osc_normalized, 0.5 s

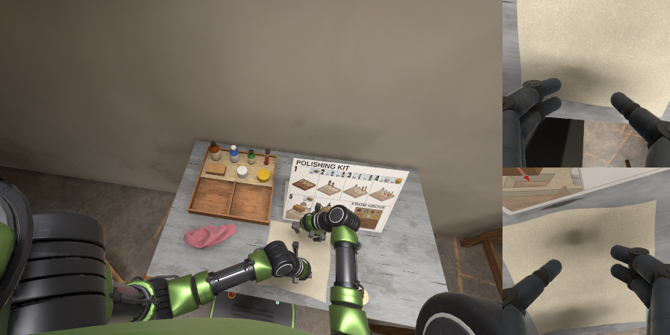R 381 -168 75, 0 -2 -100, -15 -99 2, 53, tips 0 -36 146, 12 34 146, -12 34 146. L 228 -113 73, 0 2 -100, -1 -100 -2, 54, tips 0 36 145, 12 -35 146, -12 -35 146. Base. Camera 100 10 977, 52 8 -85, 16 -99 0

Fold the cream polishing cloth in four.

[0.013, 0.060, -0.027, 0.004, -0.009, 0.039, 0.15, 0.000, 0.000, 0.000, 0.000, 0.000, 0.000, 0.000, 0.000, 0.000, -0.032, -0.057, -0.021, -0.003, 0.005, -0.059, 0.14, 0.000, 0.000, 0.000, 0.000, 0.000, 0.000, 0.000, 0.000, 0.000, 0.000, 0.000, 0.000]
